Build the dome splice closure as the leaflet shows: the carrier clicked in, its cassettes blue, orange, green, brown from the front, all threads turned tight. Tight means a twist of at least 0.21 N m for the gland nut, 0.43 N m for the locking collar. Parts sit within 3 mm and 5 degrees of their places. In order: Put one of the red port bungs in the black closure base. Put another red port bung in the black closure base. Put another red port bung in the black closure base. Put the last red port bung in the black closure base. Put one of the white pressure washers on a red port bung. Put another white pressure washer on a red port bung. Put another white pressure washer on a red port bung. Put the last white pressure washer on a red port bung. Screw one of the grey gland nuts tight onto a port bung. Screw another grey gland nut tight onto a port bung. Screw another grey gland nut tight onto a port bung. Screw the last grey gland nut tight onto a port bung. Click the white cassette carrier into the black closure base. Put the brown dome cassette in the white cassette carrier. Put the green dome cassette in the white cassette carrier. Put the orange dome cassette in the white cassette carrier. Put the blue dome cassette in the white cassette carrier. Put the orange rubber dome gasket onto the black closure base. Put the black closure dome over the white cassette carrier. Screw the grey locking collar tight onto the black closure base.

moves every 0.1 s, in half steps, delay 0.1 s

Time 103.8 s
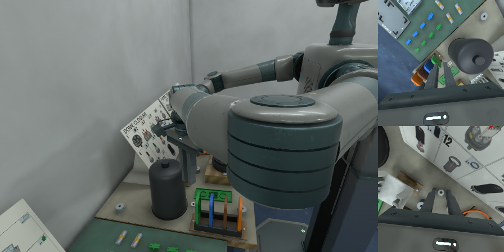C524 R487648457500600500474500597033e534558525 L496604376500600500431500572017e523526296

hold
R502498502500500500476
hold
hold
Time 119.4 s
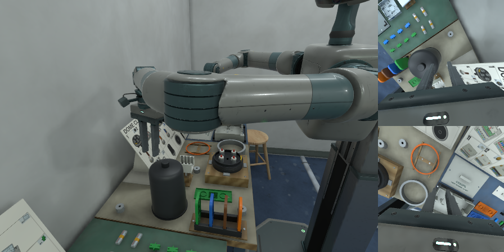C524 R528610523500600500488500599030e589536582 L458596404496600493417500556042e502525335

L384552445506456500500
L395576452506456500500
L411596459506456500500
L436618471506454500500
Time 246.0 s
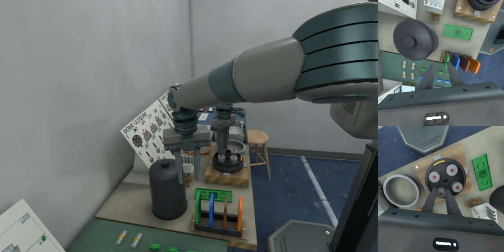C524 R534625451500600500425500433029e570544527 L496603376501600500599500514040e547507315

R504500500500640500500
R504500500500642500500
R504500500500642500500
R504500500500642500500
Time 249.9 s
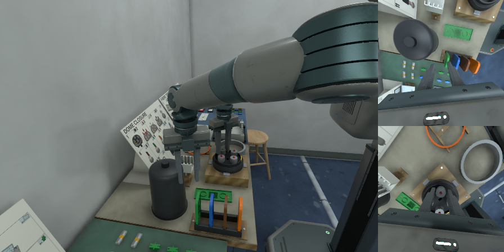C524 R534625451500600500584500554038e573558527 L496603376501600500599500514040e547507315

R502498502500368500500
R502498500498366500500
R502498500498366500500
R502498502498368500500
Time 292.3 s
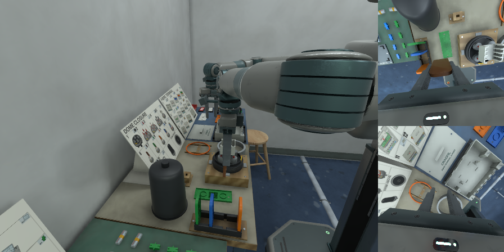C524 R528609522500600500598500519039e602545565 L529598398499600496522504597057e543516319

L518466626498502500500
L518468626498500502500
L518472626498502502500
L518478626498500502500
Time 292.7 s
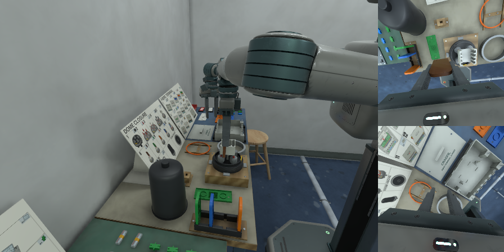C524 R528610522500600500598500519039e602546565 L532592420499600494522506597057e537511340

L517486616498500502500
L514496601498500502500
L511512569
L507524539e498510550
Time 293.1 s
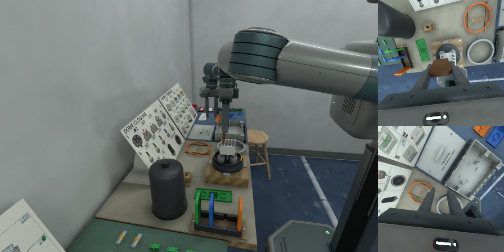C524 R528609522500600500598500519039e602545565 L534590440499600492522508597057e535510361

L503522514e498510522
Le499504510
hold
hold
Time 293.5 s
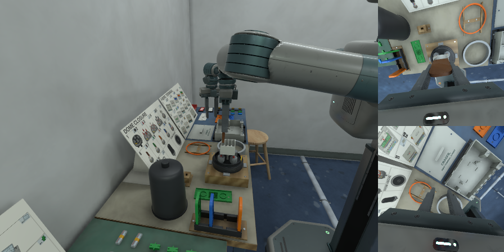C524 R528609522500600500598500519039e602545565 L535593445498600492523509597057e535511367

hold
hold
L502498496
L502498494
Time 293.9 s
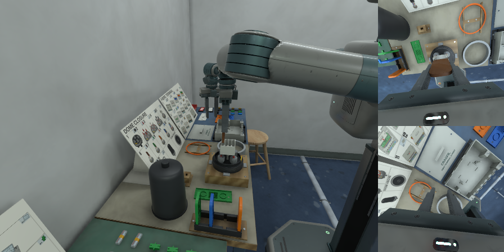C524 R528610522500600500598500519039e602545565 L535593445498600492523508597057e535511367

hold
hold
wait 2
L500502496
L500506496500502500500
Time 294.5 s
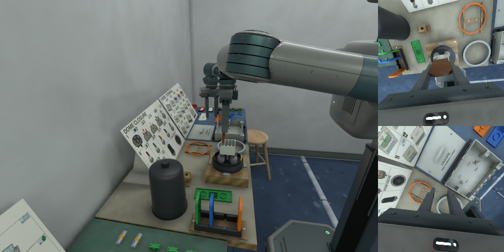C524 R528610522500600500598500519039e602545565 L535593445498600492523508597057e535511367

L500510496
L500510498
L502510500
L502508500
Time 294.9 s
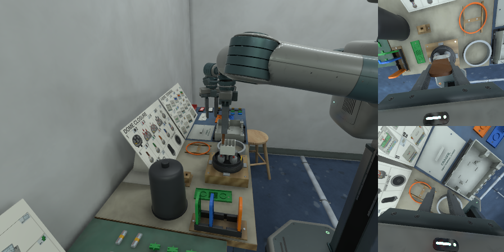C524 R528609522500600500598500519039e602545565 L535595445498600492523508597057e535512367

L504506500
L504506500
L502506496504500498500
L502508494508500499500
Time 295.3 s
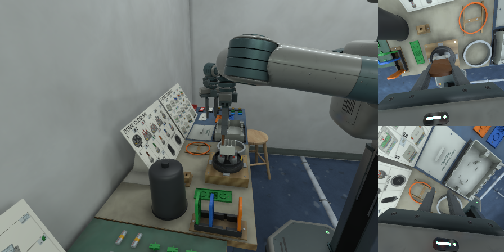C524 R528610522500600500598500519039e602545565 L535596445498600492523509597057e535513368

L501508492512500497500
L501508490512500497500
L501508492510500497500
L501510492
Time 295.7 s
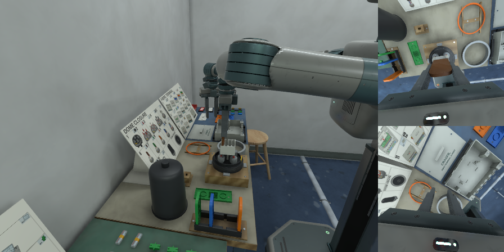C524 R528609522500600500598500519039e602545565 L535598445499600497523503597057e534515363

L502510496504500498500
L502512496
L502512496
L502512496
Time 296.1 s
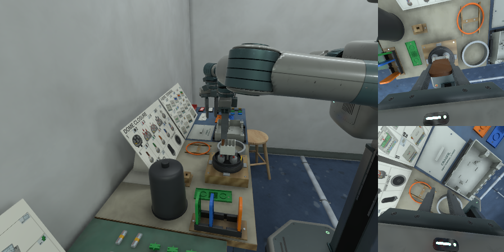C524 R528610522500600500598500519039e602545565 L534600444500600500523500597057e534517360

L502512496
L504512496
L504512496
L504512496
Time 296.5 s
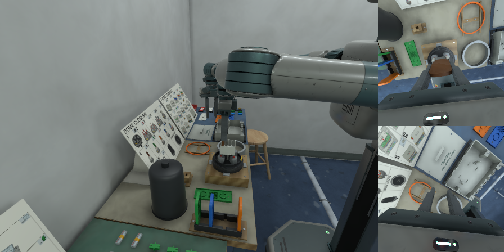C524 R528610522500600500598500519039e602545565 L534602444500600500523500597057e534519360

L502512498
L502512498
L502510498
hold
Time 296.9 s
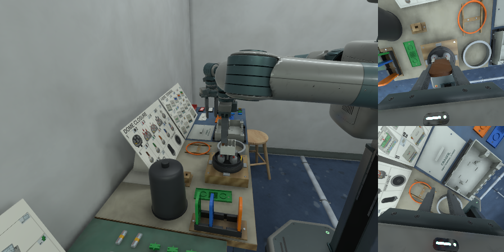C524 R528610522500600500598500519039e602545565 L535604444500600500523500597057e534520361

hold
hold
L502500496500500500517
hold
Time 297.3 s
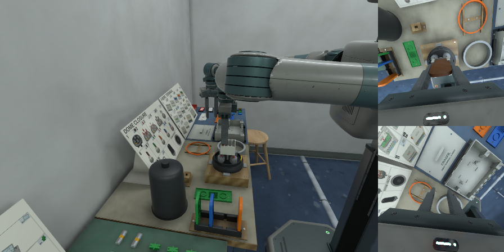C524 R528609522500600500598500519039e602545565 L535605444500600500523500597058e534520361

hold
hold
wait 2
L523490494
L545482485
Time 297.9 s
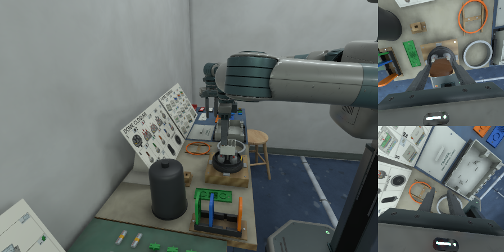C524 R528609522500600500598500519039e602545565 L535605444500600500523500597074e534521361

L565472465
L564470445500500500503
L531478416
L488488397e512496397
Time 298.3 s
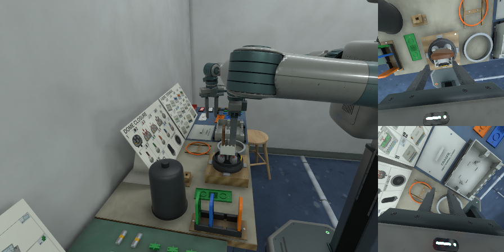C524 R528609522500600499598500519039e602545565 L545601436499600500523500597077e534517354

L451498384e517504383
L435504381e523504385
L429508382
L429508386
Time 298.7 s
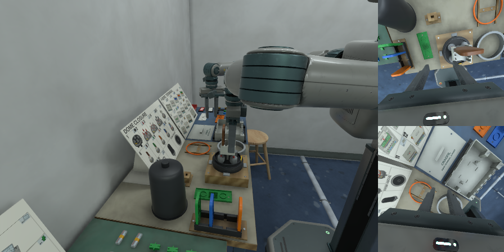C524 R528610522500600500598500519039e602545565 L537601420500600500523499597077e537517339

L426510388
L426512388498498502500
L424516388
L424516388e532518428
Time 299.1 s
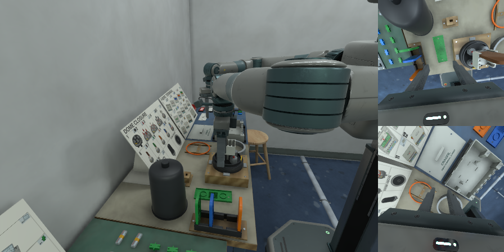C524 R528609522500600500598500519039e602545565 L522604399500600500523500597077e543521318

L424520390e529516440
L424524394e528518444
L429530402e521520460
L440534417
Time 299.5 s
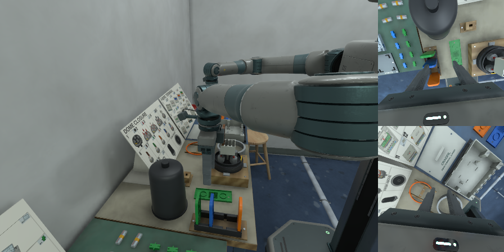C524 R528609522500600500598500519039e602545565 L511607383500600500523500597077e547523309

L458536443
L478536468
L493526487
hold
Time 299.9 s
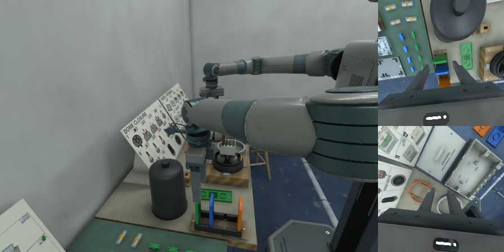C524 R528609522500600500598500519039e602545565 L504613373500600500522500597077e550526304

hold
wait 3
L502498502
hold
hold
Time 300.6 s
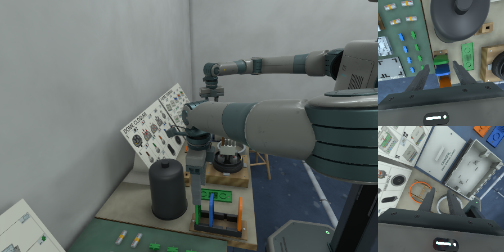C524 R528609522500600500598500519039e602545565 L504614373500600500522500597077e550527305

hold
hold
L502514500500498500500
L504534500
L504562500
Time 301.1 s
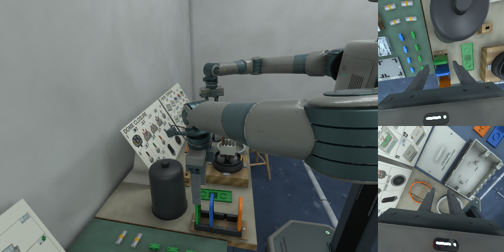C524 R528609522500600500598500519039e602545565 L504615373500600500522500597077e550527305

L502580500
L502582500
L502574500
L504552500
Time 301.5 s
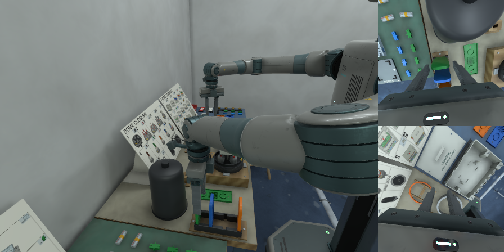C524 R528609522500600500598500519039e602545565 L504627374500600499522501598077e549533306

L502530500
L502512500
hold
hold
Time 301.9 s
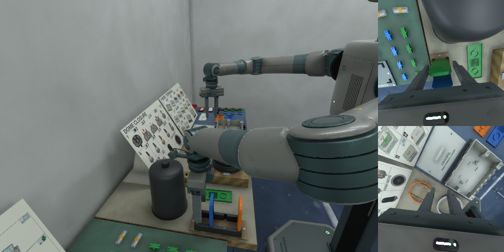C524 R528609522500600500598500519039e602545565 L504634374500600499521501598077e548537307

hold
L502498500500500500468
hold
hold
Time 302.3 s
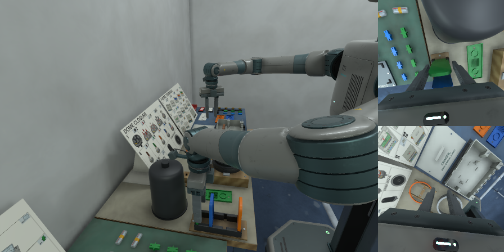C524 R528609522500600500598500519039e602545565 L504634374500600500522501598059e548537307

hold
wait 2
L502474500e498484502
L502446500e500470498
L502406500e505452492
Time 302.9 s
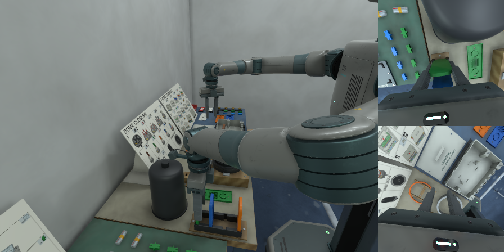C524 R528609522500600500598500519039e602545565 L504634374500600499522501598057e548537307

L506382502e504446494
L517378517e502446500
L531386537498500500500e495448514
L549408564e483452535
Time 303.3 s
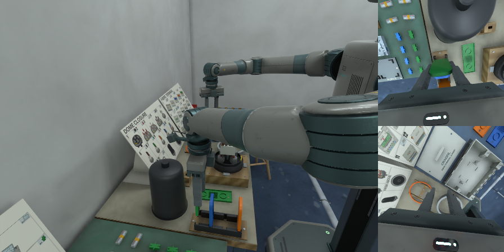C524 R528609522500600500598500519039e602545565 L504617374499600500521500598057e549528305

L563426587496500500500
L573442600496500500500
L576450606496502500500
L576452608496502500500
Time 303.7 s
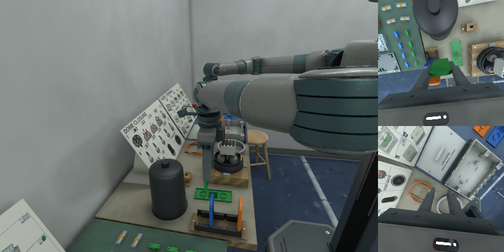C524 R528609522500600500598500519039e602545565 L513603387499600498521502598057e547520311

L576456610e465466596
L574460610496500500500e466464604
L572462612496500500500e469466610
L569466614e473470616
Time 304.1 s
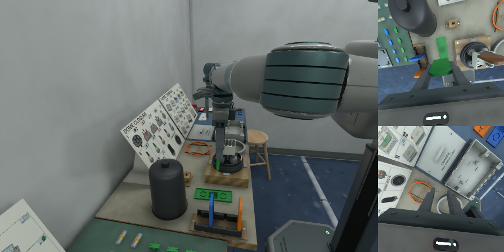C524 R528609522500600500598500519039e602545565 L525596405499600495522505597057e541514326

L567468618498502500500
L561472619498500500500
L555478621498500500500
L533490613498500500500
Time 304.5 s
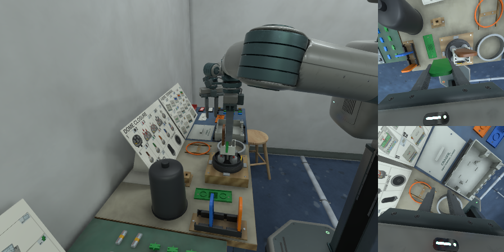C524 R528609522500600500598500519039e602545565 L536590425499600493522507597057e537509346

L512502599498502502500
L495518568
L489526537e496518546
L489520511e498510520
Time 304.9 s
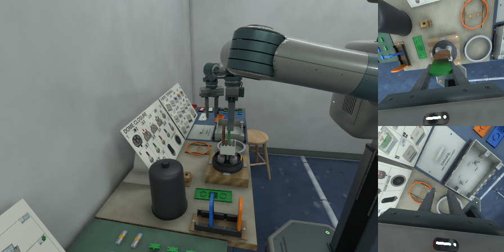C524 R528610522500600500598500519039e602545565 L540590443498600491523509597057e536509365

L496510500e499504508
hold
hold
hold
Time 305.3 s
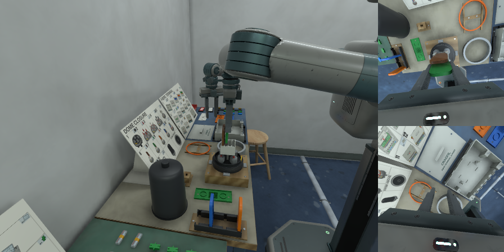C524 R528609522500600500598500519039e602545565 L539593444498600491523509597057e535510367

hold
L500498498
hold
L500498496
hold
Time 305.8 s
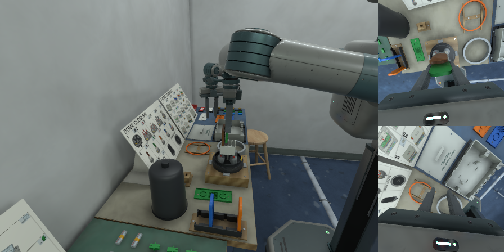C524 R528610522500600500598500519039e602545565 L538593444498600491523509597057e535510367

hold
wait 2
L500502496
L502506496
L502510496
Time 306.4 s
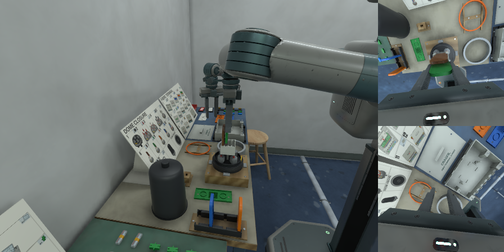C524 R528609522500600500598500519039e602545565 L538593444498600491523509597057e535510367

L502510498
L502510500
L502508500
L502506500
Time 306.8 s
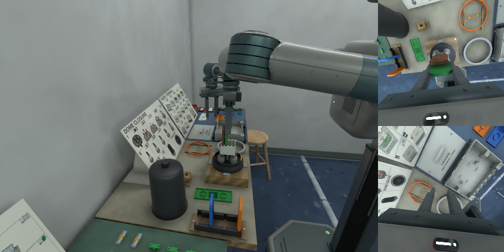C524 R528609522500600500598500519039e602545565 L538595444498600491523509597057e535511367

L502506500
L502506496504500498500
L500508494508500499500
L501508492512500497500
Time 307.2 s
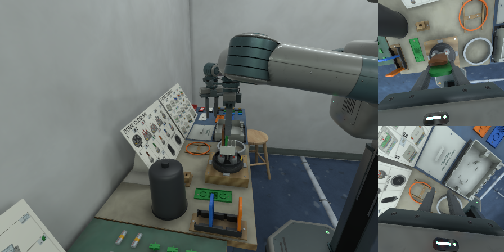C524 R528609522500600500598500519039e602545565 L538597444498600492523508597057e535512367

L501508490514500497500
L501508492512500497500
L501510492
L500510496
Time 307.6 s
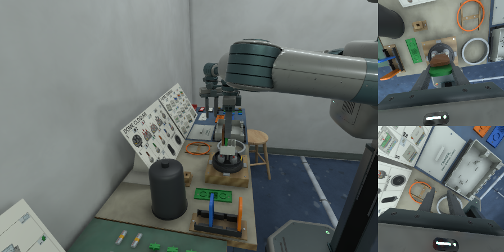C524 R528609522500600500598500519039e602545565 L538598443500600499523501597057e534515361

L502512496
L502512496
L502512496
L500512496
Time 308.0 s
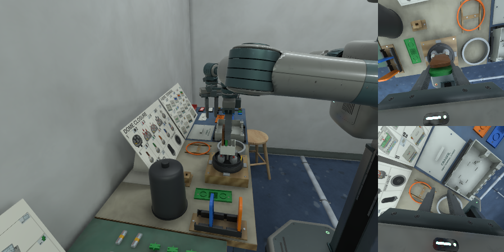C524 R528610522500600500598500519039e602545565 L538601443500600500523500597057e534517360

L500512496
L500512498
L502512498
L502512498
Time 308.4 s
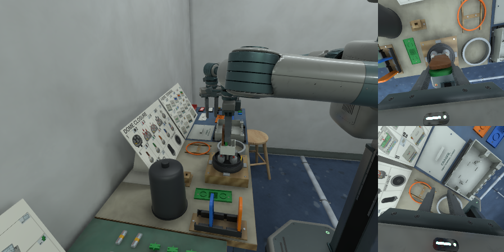C524 R528609522500600500598500519039e602545565 L538603443500600500523500597057e534518360

L502512498
L502510498
hold
hold
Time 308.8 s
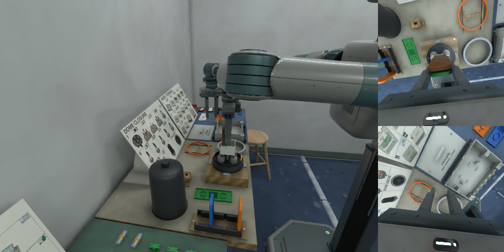C524 R528610522500600500598500519039e602545565 L538605443500600500523500597057e534520360

hold
L502500496500500500517
hold
hold
hold
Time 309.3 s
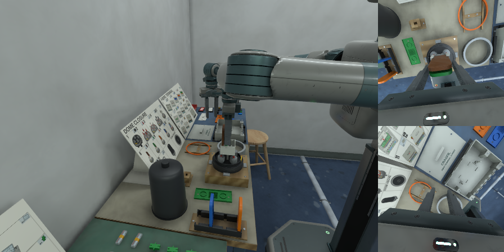C524 R528610522500600500598500519039e602545565 L538605443500600500523500597074e534520360

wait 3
L523490492
L546482481500500500503
L564474451
L563474417e508478426
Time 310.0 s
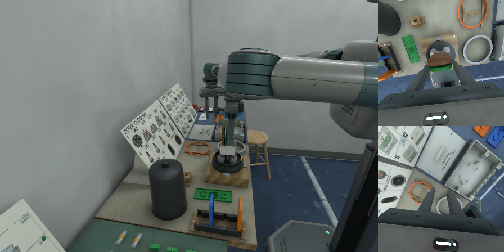C524 R528610522500600499598500519039e602545565 L544603441500600500523500597077e534518358

L545482385e514482397
L522490365500498500500e522490375
L503500358e529500362
L491504357
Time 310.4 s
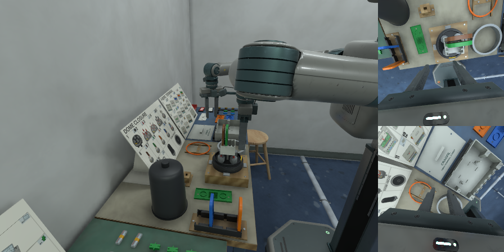C524 R528610522500600500598500519039e602545565 L549601424499600500523500597077e536515345

L483508358
L479512360
L475514362
L470518363498498498500e566518371
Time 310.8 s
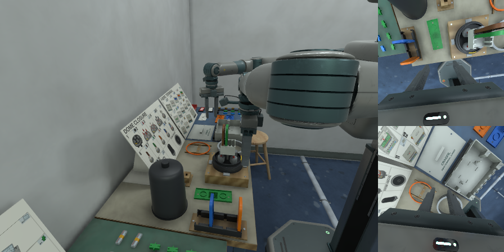C524 R528609522500600500598500519039e602545565 L545603397500600500522500597077e545519314

L468522365
L466526367
L469530381
L474536398
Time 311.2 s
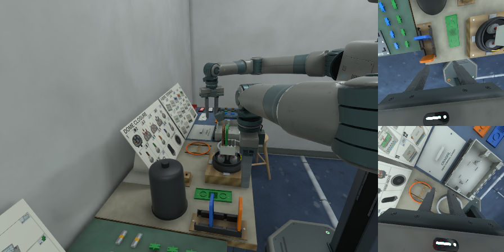C524 R528609522500600500598500519039e602545565 L540607378501600500522500598077e555521298

L481540430
L489540459
L497528484
hold
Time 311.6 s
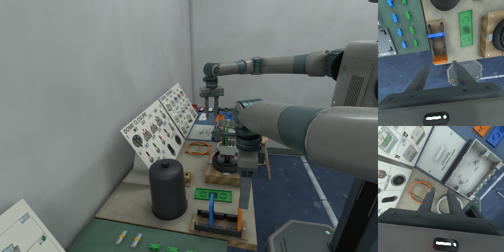C524 R528609522500600500598500519039e602545565 L537613366501600500522500598077e563526288

hold
L502498500
hold
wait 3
L504498502
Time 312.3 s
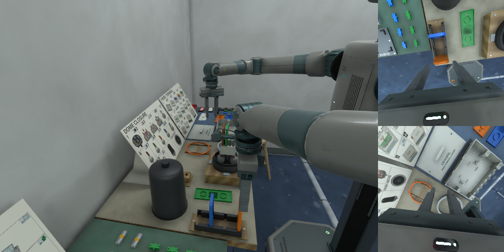C524 R528609522500600500598500519039e602545565 L537614366501600500522500598077e563527288

hold
L504498502
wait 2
L502516502e494504506
L502536502e492508505
